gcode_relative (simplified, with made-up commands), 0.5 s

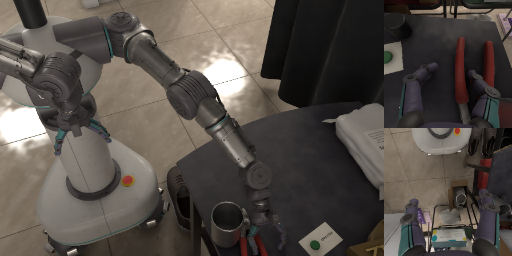R 274 25 748, 0 0 -100, 0 100 0, 83, tips 0 -50 96, 8 49 97, -8 49 97. L 525 345 514, 69 -6 -72, -12 -99 -4, 48, tips 0 35 96, 8 -20 97, -8 -28 97. Camera 767 62 1297, -61 24 -75, 38 93 -1

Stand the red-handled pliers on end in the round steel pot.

T2 G91 G1 X0.1 Y-0.4 Z0.1 A0.0 B0.0 C0.0 S0.0
T2 M100 (thumb) 0.0 -39.8 -18.7
T2 M100 (index) 0.0 34.1 -17.1
T2 M100 (middle) 0.0 31.6 -12.5
